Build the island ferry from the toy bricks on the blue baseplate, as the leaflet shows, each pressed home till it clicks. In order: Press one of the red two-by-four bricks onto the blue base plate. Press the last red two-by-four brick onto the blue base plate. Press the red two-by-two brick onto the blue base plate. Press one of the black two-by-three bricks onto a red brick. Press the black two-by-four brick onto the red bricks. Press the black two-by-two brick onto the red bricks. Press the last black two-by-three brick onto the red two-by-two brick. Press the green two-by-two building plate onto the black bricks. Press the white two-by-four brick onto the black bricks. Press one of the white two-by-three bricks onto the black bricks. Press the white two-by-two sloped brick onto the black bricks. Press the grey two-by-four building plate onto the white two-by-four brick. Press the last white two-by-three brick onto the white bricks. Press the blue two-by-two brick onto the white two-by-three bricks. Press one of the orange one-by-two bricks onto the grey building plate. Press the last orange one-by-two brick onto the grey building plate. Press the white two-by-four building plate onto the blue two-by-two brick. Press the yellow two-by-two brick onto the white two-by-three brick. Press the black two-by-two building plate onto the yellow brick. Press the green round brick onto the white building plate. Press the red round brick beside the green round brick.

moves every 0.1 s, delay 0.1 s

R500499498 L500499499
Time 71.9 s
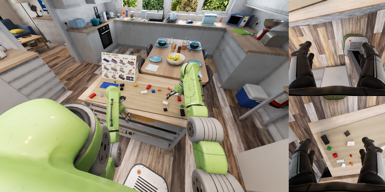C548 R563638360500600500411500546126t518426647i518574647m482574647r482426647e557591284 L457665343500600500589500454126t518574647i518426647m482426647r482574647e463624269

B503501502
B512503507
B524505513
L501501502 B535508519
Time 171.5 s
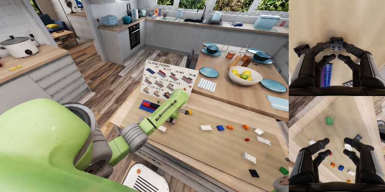C548 R674631266500600500416500445036t518474646i518526647m482526647r482474647e605588238 L548661334500600500470500405025t518520646i518478646m482495641r482506641e490611285

Lt500476489i500535483m500518490r500482490
hold
Lt500477490i500534484m500517491r500483491
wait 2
L498497500
L497493501t500478491i500533485m500516492r500484492
L492486505
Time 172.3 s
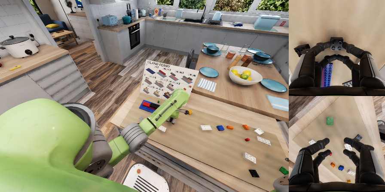C548 R674631266500600500416500445036t518474646i518526647m482526647r482474647e605588238 L548660334500600500470500405025t518519646i518478646m482495641r482505641e489611285

L486480509500501500500
L479474515t500479491i500532486r500485492
L473472519500502500500i500531486m500515492
L465473525500502500500t500480491m500514492r500486492
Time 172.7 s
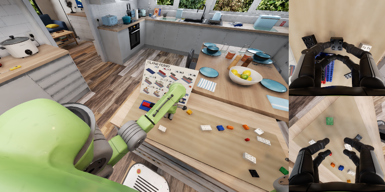C548 R674631266500600500416500445036t518474646i518526647m482526647r482474647e605588238 L542652338500600500469500405025t518520646i518478646m482495642r482506642e488607286

L459476530500503500500i500530487r500486493
L455481533500503500500
L453486534500503500500
L454494533500503501500
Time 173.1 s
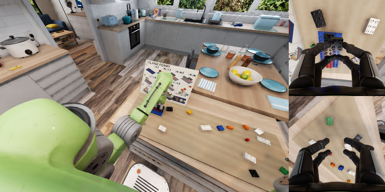C548 R674631266500600500416500445036t518474646i518526647m482526647r482474647e605588238 L523642353501600500465501406025t518519646i518478646m482495642r482506642e482602291

L457501532500503501500
L463507527500503501500
L469511522
L476514516501501500500
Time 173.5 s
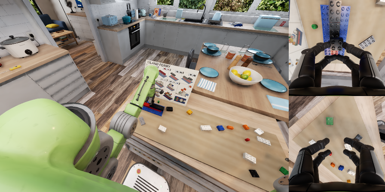C548 R674631266500600500416500445036t518474646i518526647m482526647r482474647e605588238 L508645364500600499461499408025t518519646i518478646m482495642r482506642e478603296

L483516512501501500500
L490516506
L495514502
L498511500
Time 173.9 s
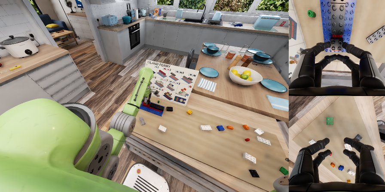C548 R674631266500600500416500445036t518474646i518526647m482526647r482474647e605588238 L504651367500600500460500408025t518519646i518478646m482495642r482506642e477608298

L499507500
L499503499
hold
hold
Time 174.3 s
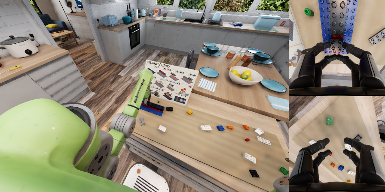C548 R674631266500600500416500445036t518474646i518526647m482526647r482474647e605588238 L504653368500600500460500408025t518519646i518478646m482495642r482506642e477609298

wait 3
L500500499
L501500498
L501500497
L501500497
